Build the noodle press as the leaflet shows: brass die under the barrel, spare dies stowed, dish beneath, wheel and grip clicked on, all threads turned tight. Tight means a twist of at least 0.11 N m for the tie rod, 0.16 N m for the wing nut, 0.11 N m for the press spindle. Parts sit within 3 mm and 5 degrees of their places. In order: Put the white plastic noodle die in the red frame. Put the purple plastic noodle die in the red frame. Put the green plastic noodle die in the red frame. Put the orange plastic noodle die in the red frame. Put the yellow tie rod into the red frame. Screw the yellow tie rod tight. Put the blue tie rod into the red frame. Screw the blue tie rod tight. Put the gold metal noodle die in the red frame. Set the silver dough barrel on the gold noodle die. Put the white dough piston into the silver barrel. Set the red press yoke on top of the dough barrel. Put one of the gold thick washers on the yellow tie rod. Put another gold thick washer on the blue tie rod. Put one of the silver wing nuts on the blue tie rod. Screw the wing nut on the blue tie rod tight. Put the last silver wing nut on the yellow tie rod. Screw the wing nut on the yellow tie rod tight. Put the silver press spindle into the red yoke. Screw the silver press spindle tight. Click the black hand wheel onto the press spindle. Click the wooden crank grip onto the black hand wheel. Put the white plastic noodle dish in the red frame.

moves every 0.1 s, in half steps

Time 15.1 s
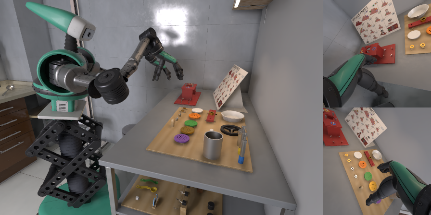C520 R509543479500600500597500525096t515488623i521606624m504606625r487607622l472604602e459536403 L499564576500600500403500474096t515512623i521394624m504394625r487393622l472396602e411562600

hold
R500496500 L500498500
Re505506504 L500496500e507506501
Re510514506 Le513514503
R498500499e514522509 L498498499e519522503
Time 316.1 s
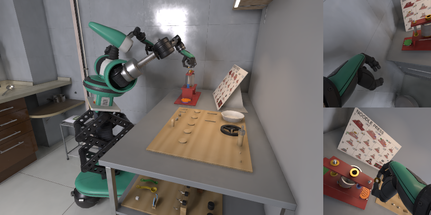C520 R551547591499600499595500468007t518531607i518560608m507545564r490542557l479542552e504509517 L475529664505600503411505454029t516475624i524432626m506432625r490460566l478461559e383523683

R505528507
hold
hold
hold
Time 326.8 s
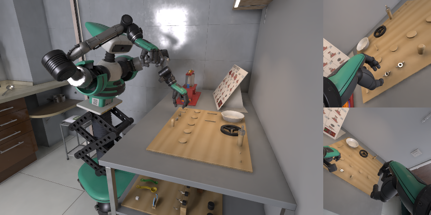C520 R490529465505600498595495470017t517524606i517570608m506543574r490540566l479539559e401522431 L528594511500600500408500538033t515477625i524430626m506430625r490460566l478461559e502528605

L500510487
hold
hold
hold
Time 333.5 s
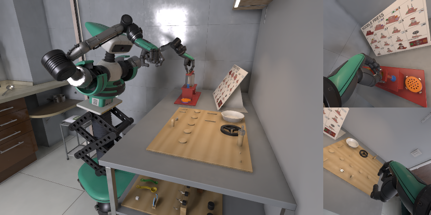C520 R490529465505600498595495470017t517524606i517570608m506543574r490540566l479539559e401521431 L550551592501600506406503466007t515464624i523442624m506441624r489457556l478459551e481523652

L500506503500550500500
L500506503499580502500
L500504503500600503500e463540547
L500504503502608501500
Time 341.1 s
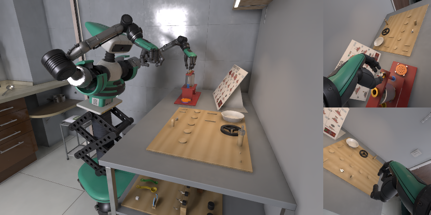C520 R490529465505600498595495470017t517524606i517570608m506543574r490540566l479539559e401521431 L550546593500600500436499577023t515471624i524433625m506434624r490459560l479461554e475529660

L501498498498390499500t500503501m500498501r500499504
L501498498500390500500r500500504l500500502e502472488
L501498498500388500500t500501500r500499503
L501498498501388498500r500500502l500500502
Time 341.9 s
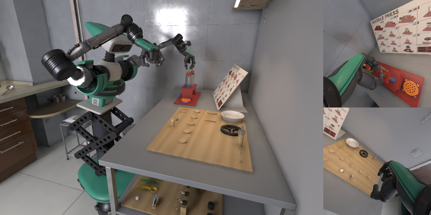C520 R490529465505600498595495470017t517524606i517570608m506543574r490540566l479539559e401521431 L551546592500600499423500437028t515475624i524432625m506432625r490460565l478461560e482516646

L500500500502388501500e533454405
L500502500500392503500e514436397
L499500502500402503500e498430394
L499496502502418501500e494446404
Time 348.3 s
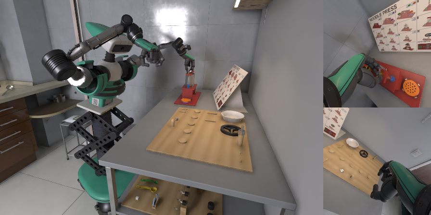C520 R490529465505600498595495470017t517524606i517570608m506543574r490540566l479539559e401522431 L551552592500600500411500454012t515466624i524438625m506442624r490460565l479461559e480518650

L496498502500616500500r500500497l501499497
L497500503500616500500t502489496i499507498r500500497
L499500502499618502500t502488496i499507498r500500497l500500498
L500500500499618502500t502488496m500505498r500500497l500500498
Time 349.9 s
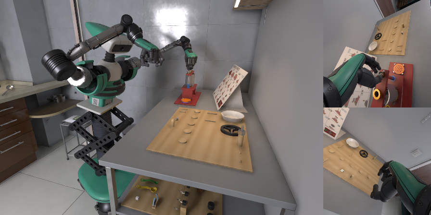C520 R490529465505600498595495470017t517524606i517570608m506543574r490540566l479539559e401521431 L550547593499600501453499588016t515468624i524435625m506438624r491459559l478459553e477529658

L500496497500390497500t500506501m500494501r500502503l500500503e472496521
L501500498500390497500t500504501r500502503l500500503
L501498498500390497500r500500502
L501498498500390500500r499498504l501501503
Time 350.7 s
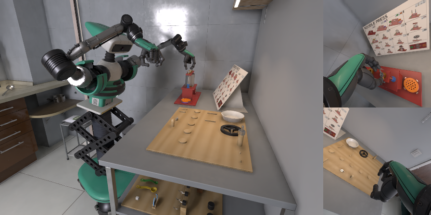C520 R490529465505600498595495470017t517524606i517570608m506543574r490540566l479539559e401521431 L551546593500600499412499453027t515474625i524432625m506432625r490460566l479461559e480517650

L503500500502390501500e540456411
L500500500502390501500e536458405
L500500500503390503500e518442395
L500500500503402503500e502438395
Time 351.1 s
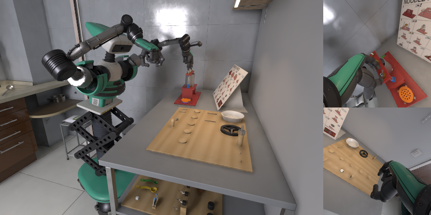C520 R490529465505600498595495470017t517524606i517570608m506543574r490540566l479539559e401522431 L551547593500600500471499404027t515474625i524432625m506432625r490460566l479461559e486508631

L500494500502418501500e493446405
L499496502500452500500
L499498502500482500500e496490476
L499500502500498500500
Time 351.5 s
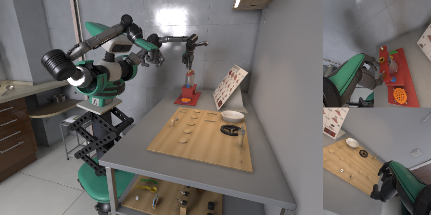C520 R490529465505600498595495470017t517524606i517570608m506543574r490540566l479539559e401521431 L551546593500600500509500400027t515474625i524432625m506432625r490460566l479461559e486501618

hold
L500502500t500496500i500501500m500502500
L500518500500500500500t500491500i500507500m500508500
L500532500500502500500t500494500i500511500m500511500
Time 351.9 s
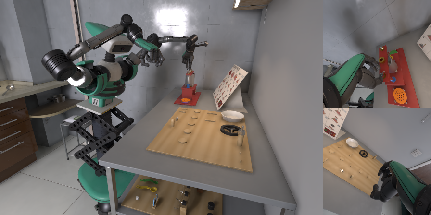C520 R490529465505600498595495470017t517524606i517570608m506543574r490540566l479539559e401522431 L551548593500600500509500400021t515470625i524434625m506435625r490460566l479461559e486501618

L500530500500512500500t500495500i500507500m500505500
L500516500500526500500t500496500i500505500m500504500e497506529
L498504499500554500500t500496499i500500499m500501500e489508553
L498502499500582500500t501491497i499503498m500504498r500499498l500500498e486522579
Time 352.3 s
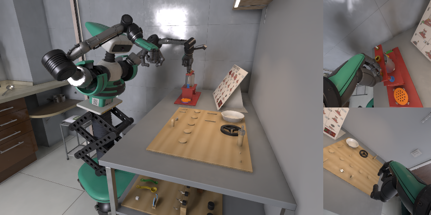C520 R490529465505600498595495470017t517524606i517570608m506543574r490540566l479539559e401521431 L551552593500600500489500401011t515467625i524440625m506442626r490460566l479461559e485502624

L498502499500602500500t501486495i499507498m500506497r500500497e480540601
L498502499500612500500t501485494i499509497m499507496r500500497l501500497e480562611
L498500499500616500500t500485495i499510497m499507497r500500497e478578610
L499500502500618500500i498509497r500500497l501499498
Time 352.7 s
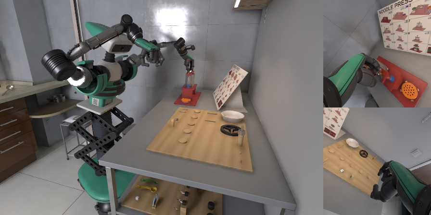C520 R490528465505600498595495470017t517524606i517570608m506543574r490540566l479539559e401521431 L551552592499600500423500436008t515465624i524441625m506443624r490460562l479460556e481514645

L499500502498618499500t501485495r500500497l500500498e465580585
L497500500498616499500r500500497l500500498
L499500502500616500500
L499500502500618500500r500499497l500499498
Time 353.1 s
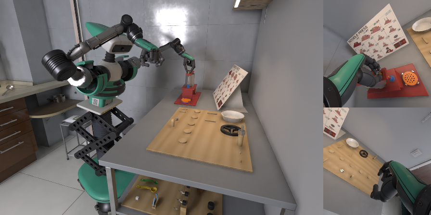C520 R490529465505600498595495470017t517524606i517570608m506543574r490540566l479539559e401522431 L550552592500600501401500514008t515465624i523441625m506443624r490460559l479460554e475528660

L499500502500618500500
L499500502500618500500
L499500502499618502500r499499499l500499499e523498482
L499500502499616502500
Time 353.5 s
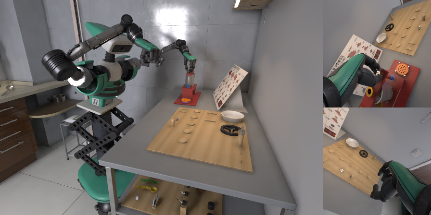C520 R490529465505600498595495470017t517524606i517570608m506543574r490540566l479539559e401522431 L550552593501600501445500583007t515464624i523441625m506443625r490459557l478459552e475532660

L500500500499610502500
L500500500500598503500t500489497i499507498m500505498r500499499
L500496500500562503500t500496499i500502499m500502499r501500500e537486456
L500492500499520502500t500501500i500499500m500499500r500501500
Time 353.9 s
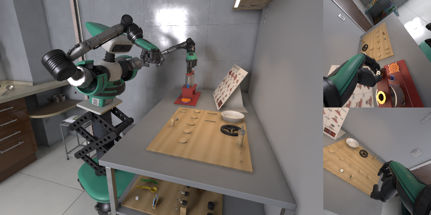C520 R490529465505600498595495470017t517524606i517570608m506543574r490540566l479539559e401521431 L551552593501600500506500600008t515465624i523441625m506443625r490458556l478458551e485530651

L497482500500472500500t500501500
L497474500500438500500t500502500i500499500m500498500
L497474500500412500500t500502500i500498500m500497500e456500544
L497482500500398500500t500507500i500492500m500492500r500500503l500500502e454502542
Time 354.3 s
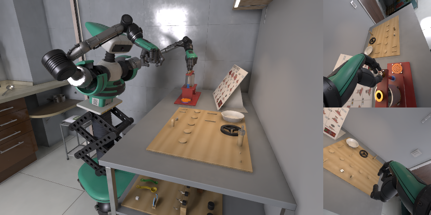C520 R490528465505600498595495470017t517524606i517570608m506543574r490540566l479539559e401521431 L550548593500600501470499595013t515467624i524439625m506440625r490459556l478458551e479529656

L498488499498392499500t500507500i500493500m500492500r500501504l501502505e460502535
L500496497498390499500r500501507l500501503e472498521
L501498496498388499500t500503500l501502503
L500500497498388499500m501499500r500499503l501502503
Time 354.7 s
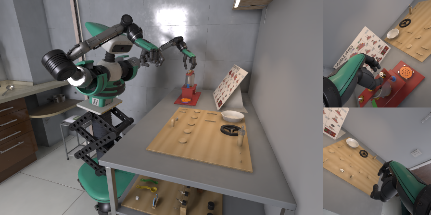C520 R490529465505600498595495470017t517524606i517570608m506543574r490540566l479539559e401522431 L550547593500600500412500547027t515474624i524432625m506432625r490460563l478460556e474529661

L501498498498390499500r500500502l501501504
L501498498500390500500r500500502l500500502e526450457
L501500498502388501500l500500501
L501498498502388501500l500500501e538440427
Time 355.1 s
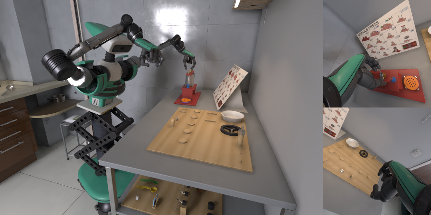C520 R490528465505600498595495470017t517524606i517570608m506543574r490540566l479539559e401521431 L551546592501600499404500471028t515475624i524432625m507432625r490460566l479461559e478520653

L501502498502390501500
L500500500502390501500e540456411
L500502500500388503500e536458405
L498502499500390503500e519444396
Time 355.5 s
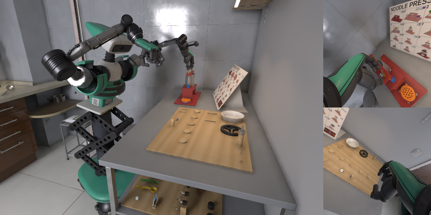C520 R490529465505600498595495470017t517524606i517570608m506543574r490540566l479539559e401521431 L551547593501600499453500412028t515475624i524432625m507432625r490460566l479461560e486511637

L498500499500402503500e502436395
L499494502502418501500e493446405
L499494502500452500500
L500498500500482500500
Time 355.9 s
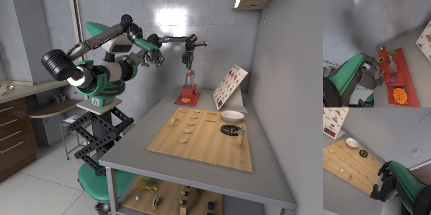C520 R490529465505600498595495470017t517524606i517570608m506543574r490540566l479539559e401521431 L551546592501600500508500400028t515475624i524432625m507432625r490460566l479461560e486501619

hold
hold
L499518502t500497500i500502500m500502500e500500500
L497534500502502501500t500492500i500508500m500508500
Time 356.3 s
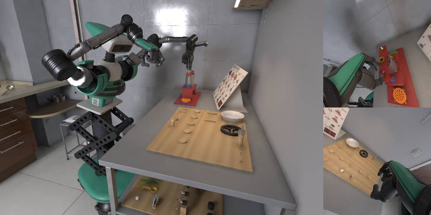C520 R490529465505600498595495470017t517524606i517570608m506543574r490540566l479539559e401521431 L551548593500600500510500400027t515474624i524432625m507432625r490460566l479461560e486501619

L498530499502512501500t500493500i500507500m500506500
L500514500500528500500t500495499i500502500m500502500r500500499l500500499e500506528
L499504502500556500500t500499500i500502500m500501500r500499500l501500500e491510555
L499502502500582500500t500497500i500505500m500504500e484520581
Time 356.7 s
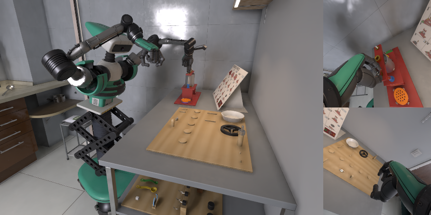C520 R490528465505600498595495470017t517524606i517570608m506543574r490540566l479539559e401521431 L551552592500600500489500401014t515467624i524438625m507438625r490460566l479461559e485503625

L497500500500602500500t500502500r500500501e482540600
L498498499500612500500t500499500i500502499m499500500e481562610
L498500499500616500500t500492498i499505498m500501499r500500499l500500499e478578607
L497500500500618500500t501486496i498508497m500504498r500500497l500500497
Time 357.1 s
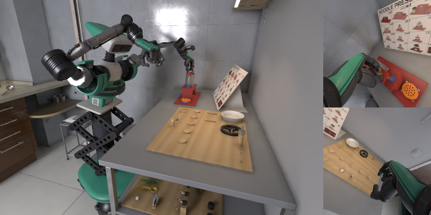C520 R490529465505600498595495470017t517524606i517570608m506543574r490540566l479539559e401521431 L551552592499600500423500437012t515467624i524439626m506441625r490460566l479461559e481514645

L497500500500618500500t501484494i498510496m500506497e464580587
L497498500500616500500r500500497l501500497
L499500502499616502500t502486495i499510497m499506498r500500497
L499498502499618502500r500500497l501499497
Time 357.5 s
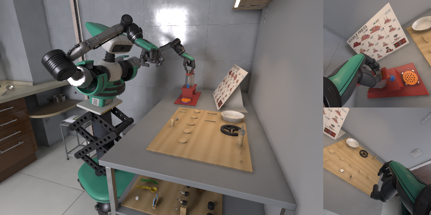C520 R490529465505600498595495470017t517524606i517570608m506543574r490540566l479539559e401522431 L550552593499600501401499515008t515464623i523441625m506443624r490460562l479461556e475528660

L499498502499618502500r500500497
L499500502499618502500m500504498r500500497l500500498
L499500502499618502500r500499497l500500498e523500482
L497500500499616502500
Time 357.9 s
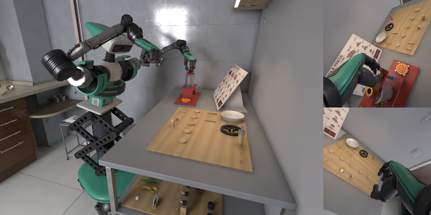C520 R490529465505600498595495470017t517524606i517570608m506543574r490540566l479539559e401521431 L551552593500600501445499583007t515464623i524441626m506443624r491460558l479461553e476532660

L497500500499610502500
L497498500499598502500t501490497i498508497l500499499e549480445
L497496500499562502500t501497499i499503499m500502499l500499500
L497490500500520500500t501500500i500499500m500499500l500500501
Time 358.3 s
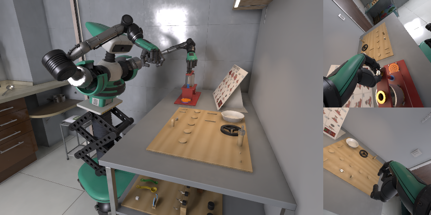C520 R490529465505600498595495470017t517524606i517570608m506543574r490540566l479539559e401521431 L551552593500600500506500600008t515464623i524440625m506443624r490459557l479460552e484529651

L496480502500474500500t500501500i501498500r500500501l500501501
L494472500500438500500t500501500i500498500m500498500
L494474500500410500500t500502500i500498500m500498500
L498482499500396500500t500506500i500494500m500494500r500500501l501500501
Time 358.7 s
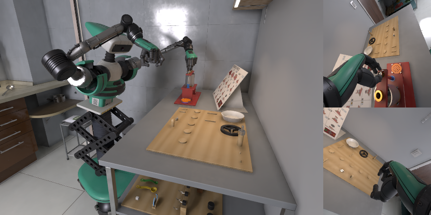C520 R490528465505600498595495470017t517524606i517570608m506543574r490540566l479539559e401521431 L550548593500600500470499596012t515466624i524438626m506440624r491459558l478461553e479530656

L501490498500390500500t500507501i500494500m500492501r500500502l500500502e463502532
L500496497500390500500t500506501l500499504e473494519
L500498497500390497500t500504501r500500502l500500503
L500498497500390497500r500500502l500500503
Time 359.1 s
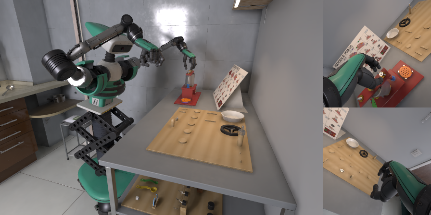C520 R490529465505600498595495470017t517524606i517570608m506543574r490540566l479539559e401521431 L550547593499600500412499547026t515473625i524432626m506433625r491459561l478460556e474529661

L500498497501390498500e515460473
L501498498500390500500r499500502l500500502
L503498497501388498500
L501500498502388501500m501499500r500500502e539442426
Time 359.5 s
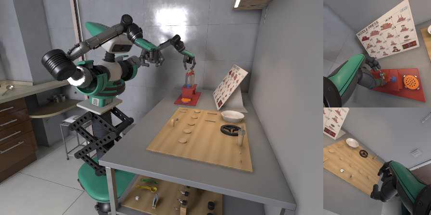C520 R490529465505600498595495470017t517524606i517570608m506543574r490540566l479539559e401521431 L550547593500600499404500471027t515474625i524432626m506432625r490459563l478460559e478521654

L501502498502388501500r500500502l501500501
L502500501502388501500r500500502
L501500498502390501500r500500502e537460406
L500502497503392503500e516438394
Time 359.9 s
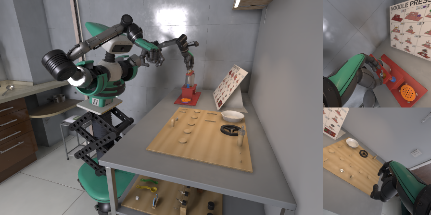C520 R490529465505600498595495470017t517524606i517570608m506543574r490540566l479539559e401522431 L551547592500600499453499412028t515474625i524432626m507432625r490459565l479460559e486512637

L500500500503402503500e501432393
L499494502502418501500e493446405
L499494502500452500500
L499498502500482500500
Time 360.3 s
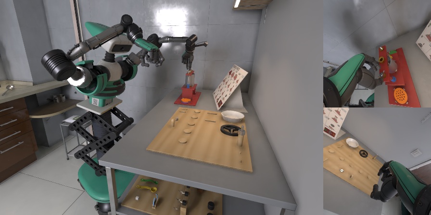C520 R490529465505600498595495470017t517524606i517570608m506543574r490540566l479539559e401521431 L551547592500600500508500400028t515474625i524432626m507432625r490459566l479460560e486501619

L500500503500498500500e497496495
hold
hold
L500516497t500496500i500504500m500503500
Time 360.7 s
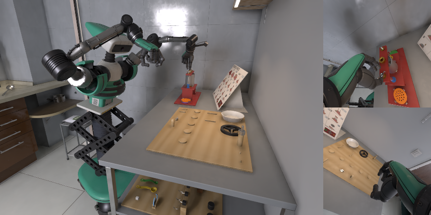C520 R490529465505600498595495470017t517524606i517570608m506543574r490540566l479539559e401522431 L551547593500600500509500400028t515474625i524432626m507432625r490459566l479460560e485501618

L500532497500502500500t500494500i500509500m500508500
L501530498500512500500t500494500i500506500m500511500
L500514500498526499500t500494500i500507500m500505500e497506529
L498504499498554499500t500494500m499504500e489508553
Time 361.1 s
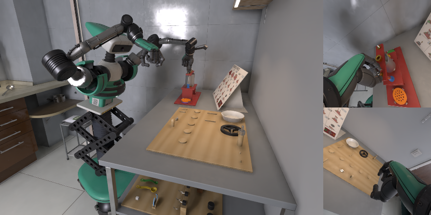C520 R490529465505600498595495470017t517524606i517570608m506543574r490540566l479539559e401522431 L551552592500600500501500400013t515467625i524440626m507440626r490459566l479460560e486502621

L497502500500582500500t500496499i499503499m499502499e486520579
L498500499500604500500t501492497i498505498m500504498r500500498l500500498e483540601
L498502499500612500500t501487495i498508497m500506497r500500497e481562610
L498500499500616500500t501487495i499509497r500500497l501500497e478576607
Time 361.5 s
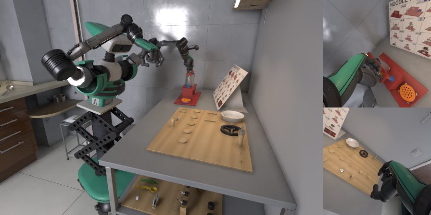C520 R490529465505600498595495470017t517524606i517570608m506543574r490540566l479539559e401521431 L551552592500600500438500422009t516465624i523440626m506442625r490460564l479460558e482510640

L498500499500616500500t501487495i499509496m499506497r500500497
L498500499500618500500t501487495r500500497l501500498e468582585
L497500500500618500500t501487496i499508498m500506498r500500497l500500498
L497498500500616500500t501490497i499507498m500505498r500500497l500500498
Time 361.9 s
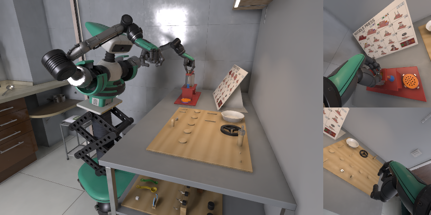C520 R490529465505600498595495470017t517524606i517570608m506543574r490540566l479539559e401522431 L550552592499600500400499494008t515464624i524441625m506442624r490460561l479460555e477526657

L497498500500616500500t501489497l500500498
L497500500498618499500t501487496i498508498m500506498r500499497l500499498
L499500502498618499500t502485495i498509497m500507497l500499498
L499500502500618500500l500499498e520494483
